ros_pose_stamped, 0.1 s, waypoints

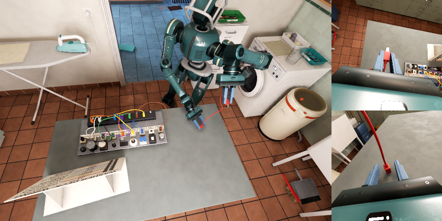R 488 348 38, 22 86 -46, 97 -25 0, 42. L 546 406 415, 43 38 -82, 67 -74 0, 17. Base. Camera 1093 413 968, -49 -29 -82, -59 81 6
right_pose: {position: {x: 0.4884, y: 0.3476, z: 0.0384}, orientation: {x: -0.677, y: -0.523, z: -0.409, w: 0.319}}
right_gripper: {position: 0.0420}
left_pose: {position: {x: 0.5456, y: 0.4065, z: 0.4154}, orientation: {x: -0.890, y: -0.342, z: -0.283, w: 0.107}}
left_gripper: {position: 0.0170}
base: {forward: 0.0000, left: 0.0000, turn_left: 0.000}

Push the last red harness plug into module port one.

right_pose: {position: {x: 0.4886, y: 0.3481, z: 0.0390}, orientation: {x: -0.677, y: -0.523, z: -0.409, w: 0.319}}
left_pose: {position: {x: 0.5454, y: 0.4066, z: 0.4157}, orientation: {x: -0.888, y: -0.344, z: -0.285, w: 0.105}}
left_gripper: {position: 0.0000}
base: {forward: -0.0001, left: 0.0003, turn_left: 0.000}
